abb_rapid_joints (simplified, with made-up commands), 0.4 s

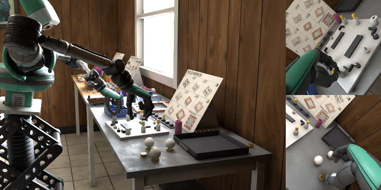R joints 25 109 -31 125 80 -34 27, 442 -362 916, 0 0 -100, 98 17 0, 44, tips 15 17 124, 23 76 126, 7 76 125, -10 40 66, -21 39 60. L joints 84 46 -100 129 30 -70 74, 425 52 829, 6 4 -100, -94 34 -4, 2, tips 14 -38 123, 24 -54 125, 5 -55 125, -10 -43 56, -22 -42 51. Torso joints 226. Base. Camera 124 -1491 1222, 28 94 -19, 96 -28 -1
T_ROB_R: MoveAbsJ [24.8,108.7,-31.3,124.9,80.2,-33.7,27.3], v10, fine, tool0;
T_ROB_R: g_MoveTo 43.7;
T_ROB_R: Set_thumb [15.2,17.4,124.4];
T_ROB_R: Set_index [23.4,76.2,125.7];
T_ROB_R: Set_middle [6.6,76.0,125.2];
T_ROB_R: Set_ring [-9.9,40.1,66.2];
T_ROB_R: Set_little [-21.1,38.9,59.9];
T_ROB_L: MoveAbsJ [84.1,46.3,-100.1,128.7,30.0,-69.6,74.4], v10, fine, tool0;
T_ROB_L: g_MoveTo 1.5;
T_ROB_L: Set_thumb [14.0,-38.0,123.5];
T_ROB_L: Set_index [23.7,-53.9,124.8];
T_ROB_L: Set_middle [5.2,-55.3,124.6];
T_ROB_L: Set_ring [-9.9,-43.0,56.3];
T_ROB_L: Set_little [-21.7,-41.7,51.3];
Set_torso [226.3];
Set_base [0.0,0.0,0.0];

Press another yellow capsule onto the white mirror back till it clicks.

T_ROB_R: MoveAbsJ [24.5,108.1,-30.7,124.5,80.3,-34.3,27.1], v10, fine, tool0;
T_ROB_R: g_MoveTo 43.9;
T_ROB_R: Set_thumb [15.2,17.5,124.4];
T_ROB_R: Set_index [23.5,76.5,124.8];
T_ROB_R: Set_ring [-9.9,40.1,66.4];
T_ROB_R: Set_little [-20.9,39.5,59.3];
T_ROB_L: MoveAbsJ [82.6,45.8,-101.0,127.2,28.4,-68.6,74.7], v30, fine, tool0;
T_ROB_L: g_MoveTo 0.0;
T_ROB_L: Set_thumb [16.8,-56.1,116.4];
T_ROB_L: Set_index [21.6,-45.1,121.2];
T_ROB_L: Set_middle [5.1,-47.2,120.4];
T_ROB_L: Set_ring [-10.0,-43.3,56.2];
T_ROB_L: Set_little [-21.1,-40.8,52.0];
Set_base [0.0,0.1,0.0];
